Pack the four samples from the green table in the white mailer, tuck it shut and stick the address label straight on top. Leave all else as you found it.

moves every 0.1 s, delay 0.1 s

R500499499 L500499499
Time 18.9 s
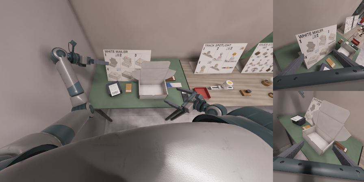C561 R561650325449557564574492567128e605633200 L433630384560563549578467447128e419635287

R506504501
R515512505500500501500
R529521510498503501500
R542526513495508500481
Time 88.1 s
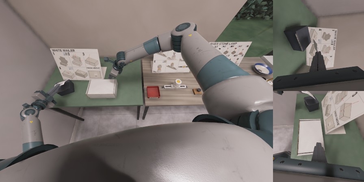C561 R442658368448585511520500598000e553564354 L347653348504527596483405527000e387641210

L569493507505513499500
L570497502500513500500
L570500501497512501500e509504498
L569504500494510502500e509504499
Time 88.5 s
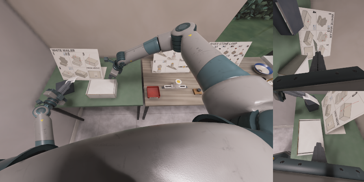C561 R441658368448585511520500598000e553564354 L370651352518519597486403522000e394645210

L569505500492509502500e511505502
L568506500491508502500
L567506500490507503500
L566507500490506504500
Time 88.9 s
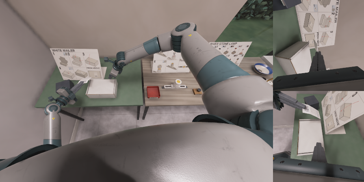C561 R441658368448585511520500598000e553564354 L394653353528528592491405531000e398647210

L563507500489505504500
L553506500491504503500
L540504500493503503500
L523502499496502502500
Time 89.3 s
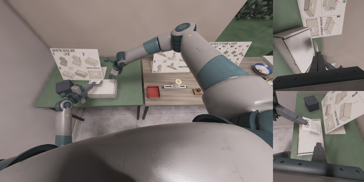C561 R441658368448585511520500598000e553564354 L416656353532540586497410543000e407651214

hold
L503500499499501500500
L501499499
hold
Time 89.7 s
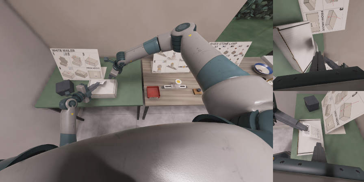C561 R441658368448585511520500598000e553564354 L422657353533544584499412547000e410652216

R499500499 L501500499
R491502499 L501507500
R480506500 L501514500
R472508500 L501519497
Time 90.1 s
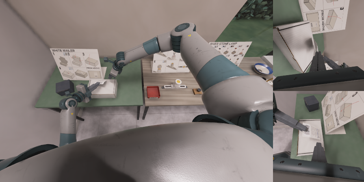C561 R440658368448585511520500598000e552564354 L421657354533544583499412547000e409652216

R467510501e464509495 L500520494
R467510500501500500500e464511493 L501520491
R467509501e464511492 L501519490
R470509500 L501519491
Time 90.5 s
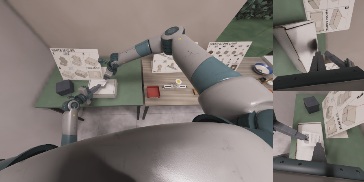C561 R429661368448585510520500598000e541567352 L422664352533544583499412547000e411652213

R474508500 L501517493
R484505500 L501511496
R493501500 L501505497
hold
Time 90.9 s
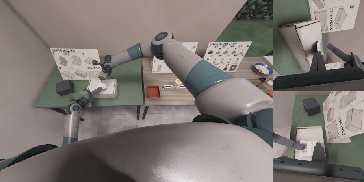C561 R420665368448585511520500598000e531571349 L422671350533544583499412547000e411651210

hold
R501498499500499500500
hold
hold
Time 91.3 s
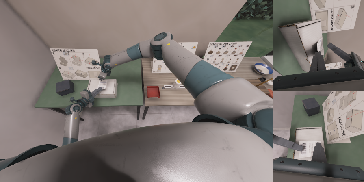C561 R419665369448585511520500598000e530571349 L422671350533544584499412547000e411651209

hold
R502508499
R502517499
R502523499
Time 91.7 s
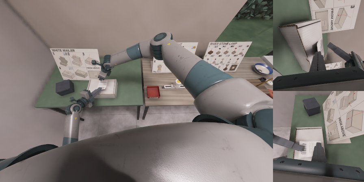C561 R419665369448585510519500598000e530572349 L422671350533544583499412547000e411651209

R501521499
R501518499
R501514498
hold
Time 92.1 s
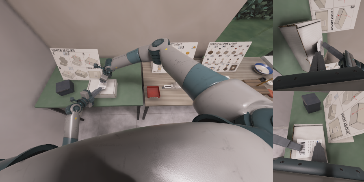C561 R419674369448585510519500598000e529578347 L422671350533544583499412547000e412651209

R502504499
hold
hold
L501499499500500500513
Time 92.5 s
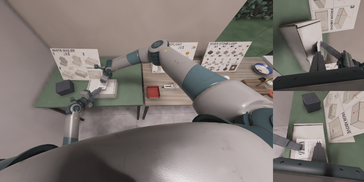C561 R419675369448585510519500598000e529579347 L422671350533544584499412547000e411651210

hold
hold
hold
L501498498
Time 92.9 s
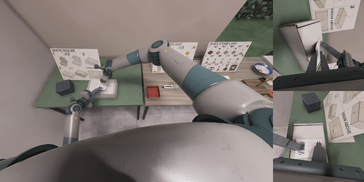C561 R419675369448585510519500598000e529579347 L422671350533544584499412547013e411652210

L500494492
L498490483500500500507
L490484477e486492481
L481481476500500500513e477488479
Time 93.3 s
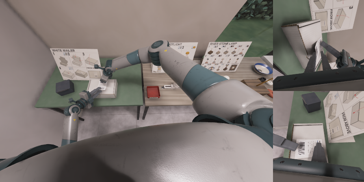C561 R419675369448585510519500598000e528579347 L421669346533544584499412547020e411651207

L467479480e467485484
L458479485500501500511
L454480489
L455481490500500500506
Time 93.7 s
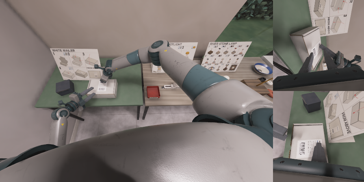C561 R419675369448585510519500598000e528579347 L409662340533544583499412547045e401646201

L463485492
L472488494
L484492497
hold
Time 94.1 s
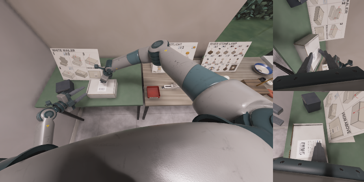C561 R419675369448585510519500598000e529579347 L396657337533544583499412547051e391641198

hold
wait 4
L501500500
hold
hold
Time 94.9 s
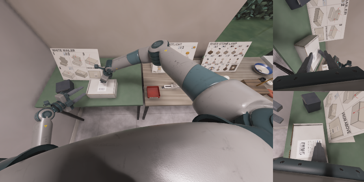C561 R419675369448585510519500598000e529579347 L395657337533544583499412547051e390640198

hold
R502495497
R502488494
R501485486
R502489478e501489503
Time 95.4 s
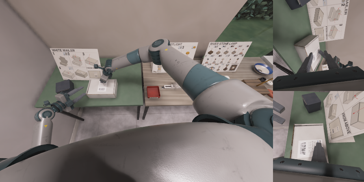C561 R419673368448585510519500598000e530578347 L395657337533544583499412547051e390640198

R502498475
R502506478
R501512485
R501514492
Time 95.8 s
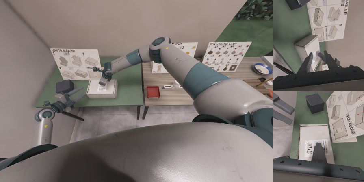C561 R419673360448585511519499598000e530576348 L395657337533544584499412547051e390640198

R501510497
hold
hold
R502502499
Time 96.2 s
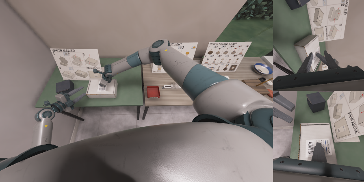C561 R419675360448585511519499598000e530578348 L395657337533544584499412547051e390640198

R502495497
R502487494
R501485486
R501488479e501494502
R502499475e499503499
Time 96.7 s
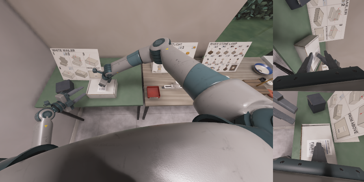C561 R420672357448585510519500598000e531577348 L395657337533544583499412547051e390640197

R501506478e498508497
R501512485e497512496
R501513492e497511496
R502510497e497508497
